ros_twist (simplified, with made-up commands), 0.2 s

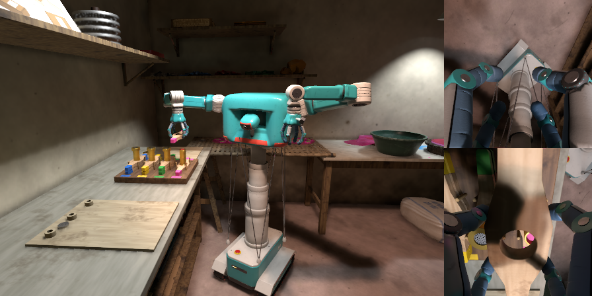R 413 -300 212, 0 0 -100, 27 96 0, 75, tips 0 -44 123, 46 0 123, 0 44 123, -44 0 123. L 342 332 239, -1 0 -100, 100 -4 -1, 45, tips 0 29 124, 30 0 123, 0 -29 123, -30 0 123. Base. Camera 1441 699 499, -80 -55 -25, -56 83 -1

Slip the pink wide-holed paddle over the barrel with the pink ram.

right_twist: {linear: {x: 0.083, y: 0.157, z: -0.083}, angular: {x: 0.00, y: 0.00, z: 0.00}}
right_gripper: {position: 0.060}
right_thumb: {thumb_x: 0.000, thumb_y: 0.000, thumb_z: 0.000}
right_index: {index_x: 0.000, index_y: -0.005, index_z: 0.000}
right_middle: {middle_x: 0.000, middle_y: 0.000, middle_z: 0.000}
right_ring: {ring_x: 0.000, ring_y: -0.005, ring_z: 0.000}
left_twist: {linear: {x: 0.000, y: 0.000, z: 0.000}, angular: {x: 0.00, y: 0.00, z: 0.00}}
left_gripper: {position: 0.045}
left_thumb: {thumb_x: 0.000, thumb_y: 0.000, thumb_z: 0.000}
left_index: {index_x: 0.000, index_y: 0.000, index_z: 0.000}
left_middle: {middle_x: 0.000, middle_y: 0.000, middle_z: 0.000}
left_ring: {ring_x: 0.000, ring_y: 0.000, ring_z: 0.000}
cmd_vel: {linear: {x: 0.000, y: 0.000}, angular: {z: 0.00}}
